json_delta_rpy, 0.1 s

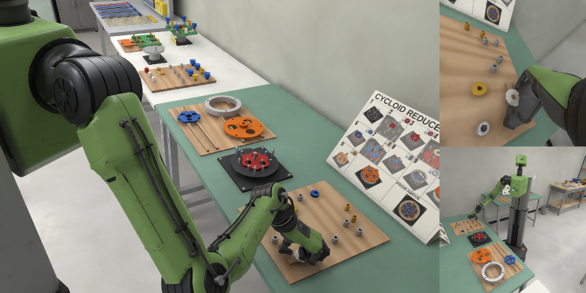R 376 -453 851, -1 0 -100, 35 -94 0, 30, tips 16 16 107, 16 78 107, 6 43 74, -10 40 66. Base. Camera -200 -584 1570, 68 47 -56, 58 -81 2

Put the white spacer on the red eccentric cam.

{"arm": {"grip": 0.19, "thumb": {"thumb_x": 1.0, "thumb_y": 9.0, "thumb_z": 0.0}, "index": {"index_x": 1.0, "index_y": -8.0, "index_z": 0.0}}}
